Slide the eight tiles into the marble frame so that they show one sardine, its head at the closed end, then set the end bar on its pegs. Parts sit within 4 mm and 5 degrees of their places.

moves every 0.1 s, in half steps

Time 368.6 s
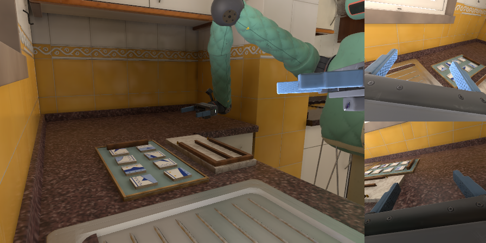C512 R509551532418507443442496581110e545447489 L545509347401507512513514598110e681599336

R501498504 L501496504
hold
R501496504
R502488510498502502500
R504478520499504504500
R504464534499504506500
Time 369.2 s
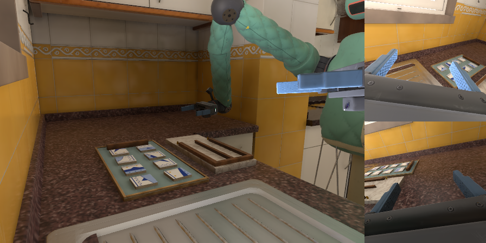C512 R509549534418506444443495582110e546446490 L545509347401507512513513598110e681599336

R504452544499506508500e505462538
R505456540499506508500e506458544
R503470528499504506500e505472529
R503488514e502492510
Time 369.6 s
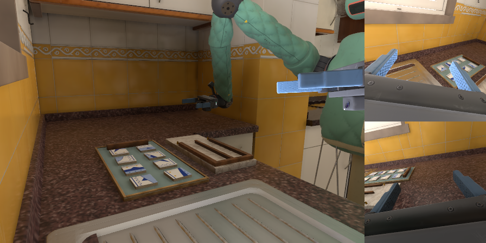C512 R510541541415502447447492584110e547439498 L545508347401507512513514598110e681599336

R501494504 L500498500
hold
hold
hold
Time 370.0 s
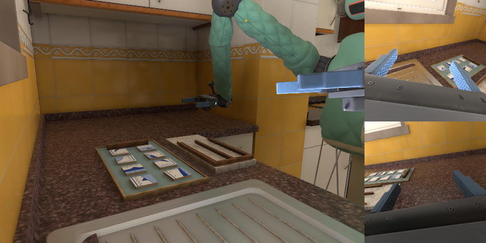C512 R510540541415501447447492584110e547438498 L545509347401507512513513598110e681599336

hold
hold
R503498506
hold
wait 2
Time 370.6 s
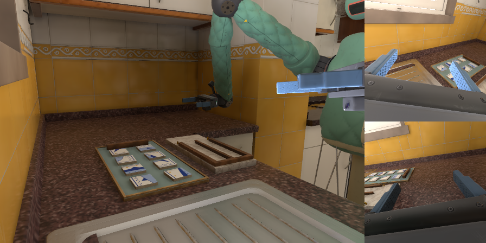C512 R510540542415501447447492584110e547438499 L545508347401507512513513598110e681599336

Le508490488
Le524472467
Le536458451
Le537454448
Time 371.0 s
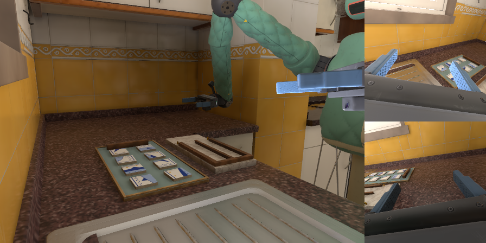C512 R510540542415501447447492584110e547438499 L545508347401507512512513598110e686594330

Le538450450
Le534450455
Le532446455
Le529448458
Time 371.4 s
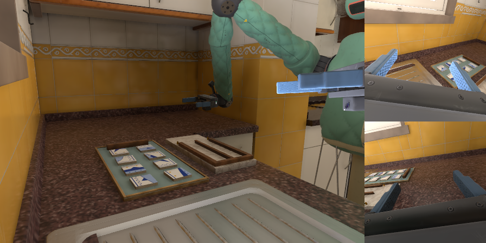C512 R510540542415501447447492584110e546438499 L545508347401507512512513598110e695583320

R501498504 Le527448460
Le520454468
hold
hold
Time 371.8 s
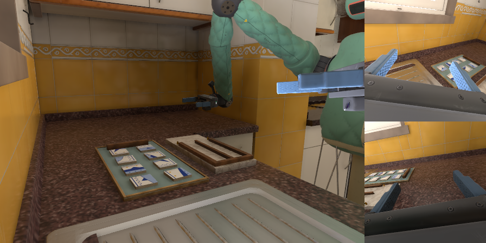C512 R510540542415501447447492584110e547438499 L545508347401507512512513598110e700574314

hold
L498498511496504499460
L490504522491510498460
L472514548481524495460
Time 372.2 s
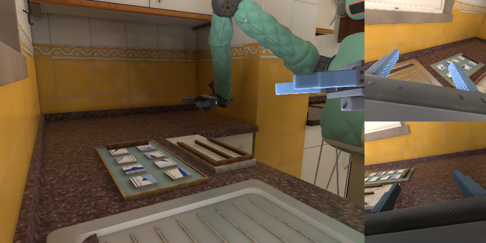C512 R510540542415501447447492584110e547438499 L544509348401508514515515598104e700573313

L455526575470538491473
L441534596461550489500
L433540610455558488500
L430544617451564487500
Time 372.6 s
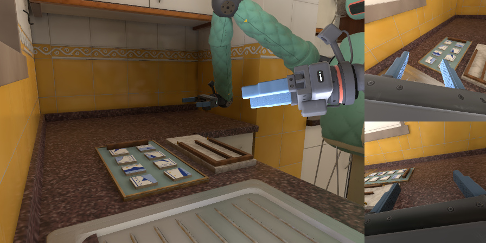C512 R510540542415501447447492584110e546438499 L532517366412523542547537580066e687561308

L432546618451566487500
L432546618450566485500
L435544612451562487500
L435542610451564487500
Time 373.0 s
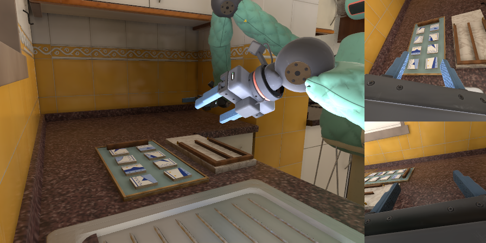C512 R510540542415501447447492584110e547438499 L517527389441549564579551533066e656554315

L437544607451562487500
L436546605448562485500
L437544599449562487500
L435542600451564487500
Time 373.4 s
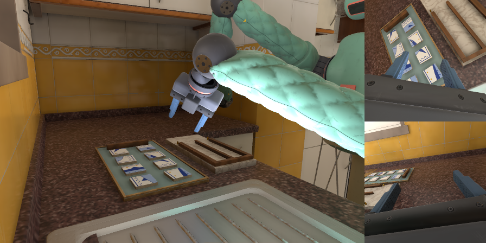C512 R510540542415501447447492584110e547438499 L502538411477577560586544476066e623540331

L434542594451562487500
L435542589451560487500
L437538587451558489500
L443534576457552490500
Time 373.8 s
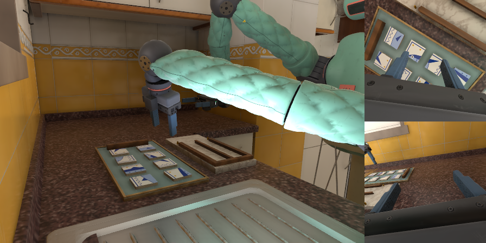C512 R510540542415501447447493584110e547438499 L490546428505593537571523433066e595523359

L451526562462544493500
L467518541473532495500
L482508522486518499500
L494502503
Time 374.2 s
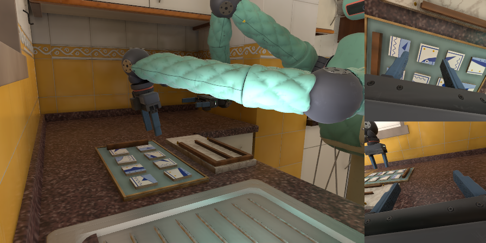C512 R510541542415501447447493584110e547438498 L480551440519598511549500413066e583514380

hold
hold
hold
hold
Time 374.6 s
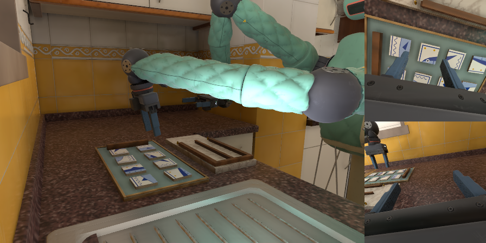C512 R510540542415501447447492584110e547438499 L479552440518598510548500412066e583514380

L502498502
hold
L506496499
hold
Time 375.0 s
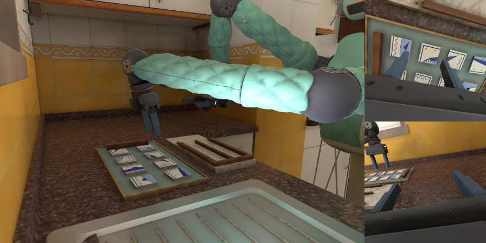C512 R510540542415501447447493584110e547438499 L479552441518598510548500412066e583514380

hold
hold
L505500493500502500500
L506510487e496498509
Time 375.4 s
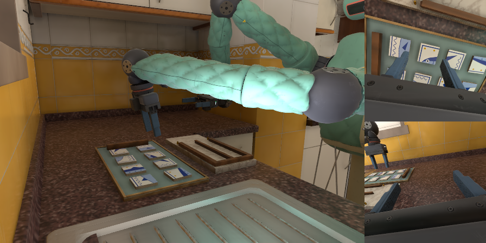C512 R510540542415501447447493584110e547438499 L480552440518598510547500412066e583514380

L505542481500502500500e499508504
L505568481e497522507
L504556487e500530510
L503518495
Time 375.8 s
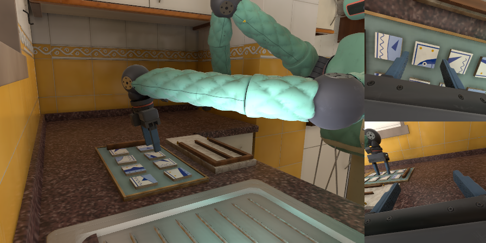C512 R510540542415501447447492584110e547438499 L480564437519598510547500412066e585517377

hold
hold
hold
hold
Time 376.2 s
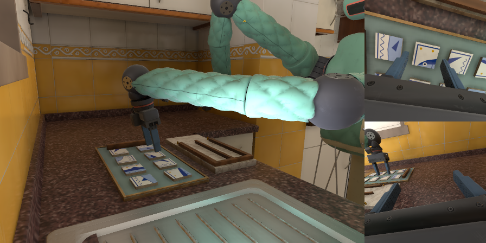C512 R510540542415501447447493584110e547438499 L480563437519598510547500412066e585517377

L504494497
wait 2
L504496499
hold
L504500499
L506512501
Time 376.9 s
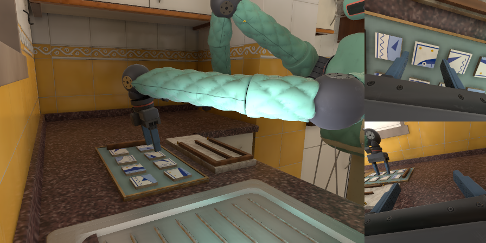C512 R510540542415501447447493584110e547438499 L480563437519598510547500412066e585517377

L511524502
L511526502
L506522501
L504514501
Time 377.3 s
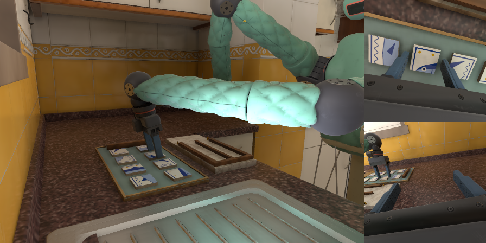C512 R510540542415501447447493584110e547438499 L481569437519598510547500412066e585520376

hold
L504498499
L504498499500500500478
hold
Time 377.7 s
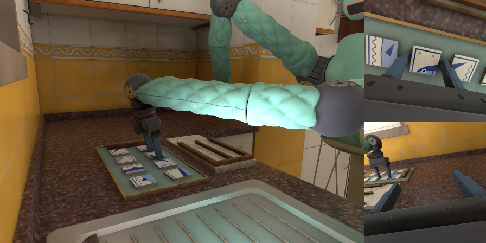C512 R510540542415501447447493584110e547438499 L481570437519598510547500412061e585520376

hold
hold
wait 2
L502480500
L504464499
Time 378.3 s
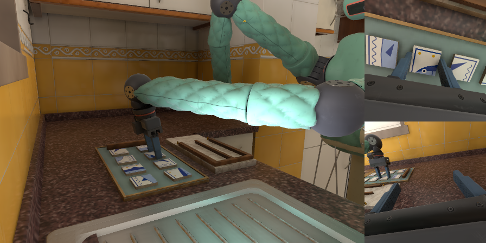C512 R510540542415501447447493584110e547438499 L481569437519598510547500412054e585520376

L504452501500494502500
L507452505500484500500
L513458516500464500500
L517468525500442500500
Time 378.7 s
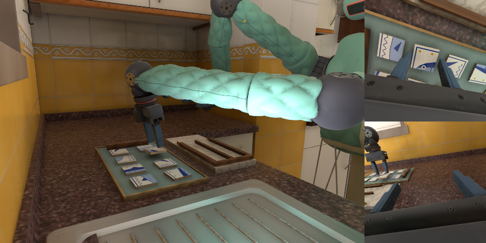C512 R510540542415501447447493584110e547438499 L482560439517598512558500419049e586516375

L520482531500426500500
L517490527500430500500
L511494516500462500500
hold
